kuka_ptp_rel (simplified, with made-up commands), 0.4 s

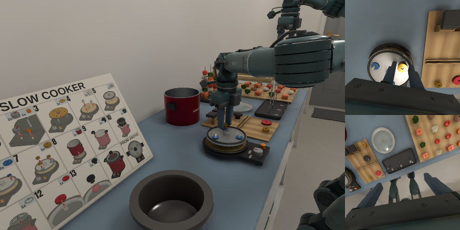R joints 111 27 -87 99 -69 99 -106, 415 -73 286, 0 0 -100, 0 -100 0, 110. L joints 87 67 -96 104 86 -82 32, 437 342 73, 0 1 -100, -10 -99 -1, 31. Torso joints 412. Base. Camera 73 949 399, 66 -64 -38, -71 -70 -4

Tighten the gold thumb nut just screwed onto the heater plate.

R: PTP_REL {A1 0.30, A2 -0.11, A3 0.20, A4 -0.32, A5 0.29, A6 0.35, A7 -0.08}
L: PTP_REL {A1 1.70, A2 0.12, A3 -1.40, A4 0.18, A5 0.60, A6 -0.05, A7 48.35}
SET_torso({t1 -3.3})
